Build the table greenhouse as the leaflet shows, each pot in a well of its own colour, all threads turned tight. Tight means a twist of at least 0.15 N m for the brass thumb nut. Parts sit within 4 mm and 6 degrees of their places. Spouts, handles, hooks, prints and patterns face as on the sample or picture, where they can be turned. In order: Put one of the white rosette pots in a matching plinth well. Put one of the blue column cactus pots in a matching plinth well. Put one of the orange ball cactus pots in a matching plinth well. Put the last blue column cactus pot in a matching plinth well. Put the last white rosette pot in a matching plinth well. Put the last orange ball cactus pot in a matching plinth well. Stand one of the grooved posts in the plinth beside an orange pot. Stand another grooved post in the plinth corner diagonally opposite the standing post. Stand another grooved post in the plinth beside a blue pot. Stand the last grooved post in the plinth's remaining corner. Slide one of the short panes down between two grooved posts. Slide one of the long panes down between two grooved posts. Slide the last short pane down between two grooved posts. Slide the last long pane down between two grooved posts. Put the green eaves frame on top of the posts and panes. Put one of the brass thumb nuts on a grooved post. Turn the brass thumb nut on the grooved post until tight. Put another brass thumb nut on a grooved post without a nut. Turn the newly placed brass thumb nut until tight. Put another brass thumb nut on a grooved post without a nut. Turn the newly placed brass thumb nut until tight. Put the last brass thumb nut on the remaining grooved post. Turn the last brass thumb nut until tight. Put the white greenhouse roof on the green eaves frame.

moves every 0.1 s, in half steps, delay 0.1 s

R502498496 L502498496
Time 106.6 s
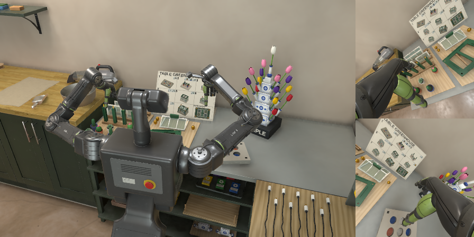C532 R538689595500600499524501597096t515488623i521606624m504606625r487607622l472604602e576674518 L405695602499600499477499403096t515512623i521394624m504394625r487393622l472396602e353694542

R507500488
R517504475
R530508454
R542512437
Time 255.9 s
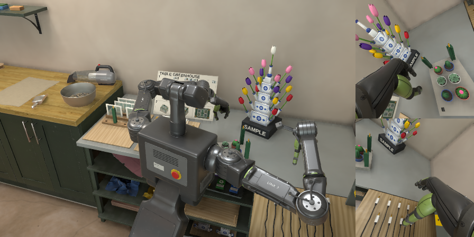C532 R628705496499600500555501584096t515488623i521606624m504606625r487607622l472604602e603685407 L554718595503600501405504470019t515477624i515430625m506456574r490460566l478461560e456676600

L414500565499482502500
L412500565502480501500e422504489
L411500560500480500500e422502484
L410500559500482500500e424506480
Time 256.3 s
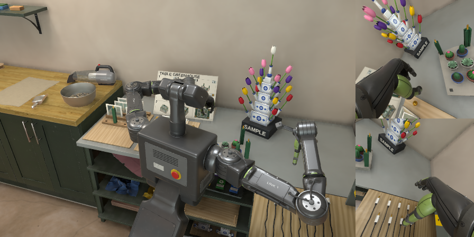C532 R628705496499600500555501584096t515488623i521606624m504606625r487607622l472604602e603685407 L536718609502600502410503457019t515477624i515430625m506456574r490460566l478461560e439679599

L408500559499482502500e427508478
L407502556499482502500e429510474
L406500551499480502500e434510472
L405500551499480502500e437506469
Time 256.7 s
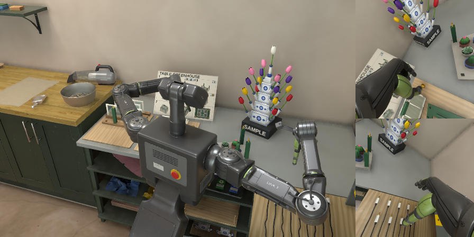C532 R628705496499600500555501584096t515488623i521606624m504606625r487607622l472604602e603685407 L514719623502600501418502443019t515477624i515430625m506456574r490460566l478461560e419681592

L403500548500480500500
L402500545500480500500
L401502543499482502500
L400502542499482502500
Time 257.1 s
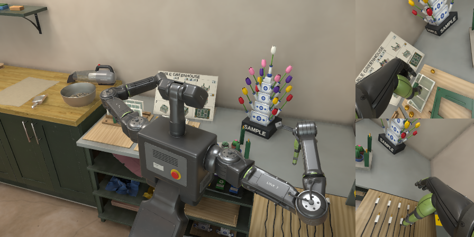C532 R628705496499600500555501584096t515488623i521606624m504606625r487607622l472604602e603685407 L493719633501600501427502432019t515477624i515430625m506456574r490460566l478461560e406683585

L398502539500480500500
L399502538500480500500
L398500535499482502500
L400500531499482502500
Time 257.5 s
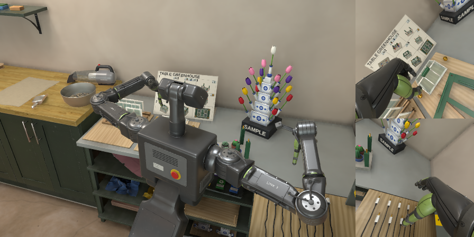C532 R628705496499600500555501584096t515488623i521606624m504606625r487607622l472604602e603685407 L470720641501600501438501422019t515477624i515430625m506456574r490460566l478461560e396685576

L399502529500480500500
L398502526500480500500
L397500523499482502500
L395500523499482502500
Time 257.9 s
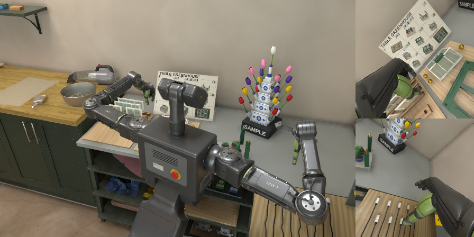C532 R628705496500600500555501584096t515488623i521606624m504606625r487607622l472604602e603685407 L451720646501600501448501415019t515477624i515430625m506456574r490460566l478461560e391686570

L396502521499482502500
L397502517500482500500
L396500514500482500500
Re501500498 L394502514499482502500e486510477
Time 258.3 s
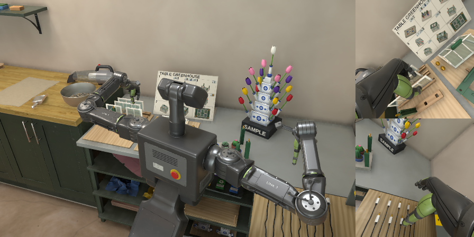C532 R628705496500600500555500584096t515488623i521606624m504606625r487607622l472604602e603685407 L428720650500600500460500408019t515477624i515430625m506456574r490460566l478461560e386687563

L395504512499482502500e490510478
L398504509500482500500e491506481
L404508507500484500500e493502482
L418514504499486502500e496502490
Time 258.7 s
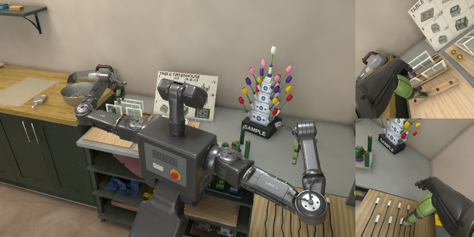C532 R627705496500600500555500584096t515488623i521606624m504606625r487607622l472604602e603685407 L402722652500600500474500403019t515477624i515430625m506456574r490460566l478461560e383688557

L440520503499488502500e497502492
L462522501e499504493
L482514501
hold
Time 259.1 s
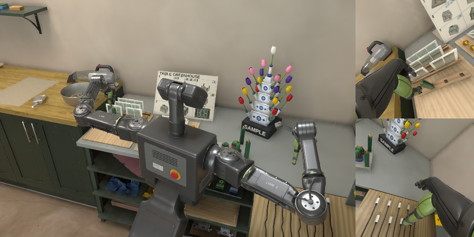C532 R627705496500600500555500584096t515488623i521606624m504606625r487607622l472604602e603685407 L393726653500600499479499402019t515477624i515430625m506456574r490460566l478461560e382689556

L503498499500498500500
hold
L502498501
L502502501
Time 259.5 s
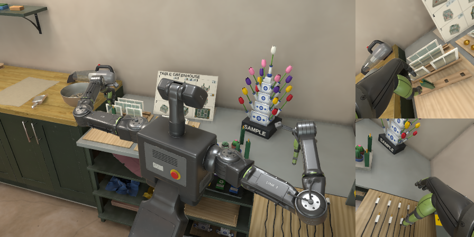C532 R627705496500600500555500584096t515488623i521606624m504606625r487607622l472604602e603685407 L393726653500600499480499402019t515477624i515430625m506456574r490460566l478461560e382689556

L506512502
L506524501501500503500
L506534501
L506540502
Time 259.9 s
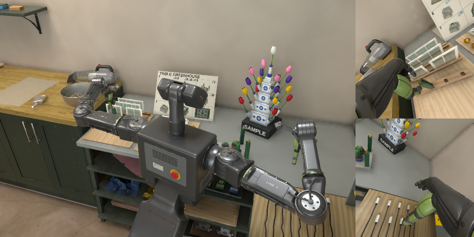C532 R627705496500600500555500584096t515488623i521606624m504606625r487607622l472604602e603685407 L393731653499600500480499402019t515477624i515430625m506456574r490460566l478461560e382689555

L504536502
L502528501
L502514501
hold
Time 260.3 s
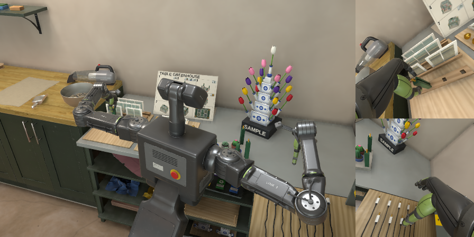C532 R627705496500600500555500584096t515488623i521606624m504606625r487607622l472604602e603685407 L393738653499600500480499402019t515477624i515430625m506456574r490460566l478461560e382689555

hold
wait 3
L506498501
hold
hold
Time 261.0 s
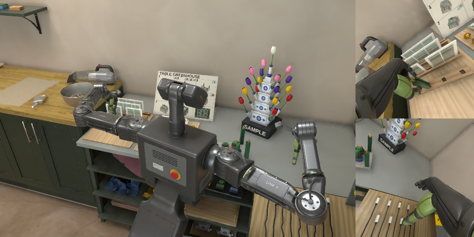C532 R627705496500600500555500584096t515488623i521606624m504606625r487607622l472604602e603685407 L394738653499600500480500402019t515477624i515430625m506456574r490460566l478461560e382689555

hold
L498498499
L497498497498498499500
hold
L500500500500500500500
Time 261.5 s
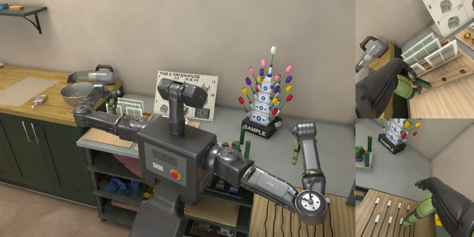C532 R627705496500600500555500584096t515488623i521606624m504606625r487607622l472604602e603685407 L394737653499600499480499402019t515477624i515430625m506456574r490460566l478461560e382689555

hold
L502498501
Lt500496500i500504500
hold
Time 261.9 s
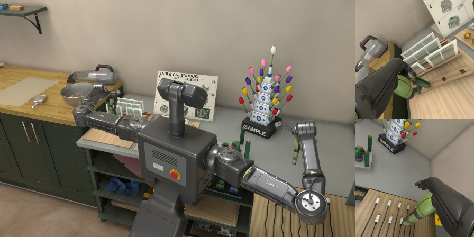C532 R627705496500600500555500584096t515488623i521606624m504606625r487607622l472604602e603685407 L394738653499600499480499402018t515476624i515430625m506456574r490460566l478461560e382689555

Lt500496500i500505500
Lt500496500i500505500
Lt500496500i500505500
Lt500496500i500505500
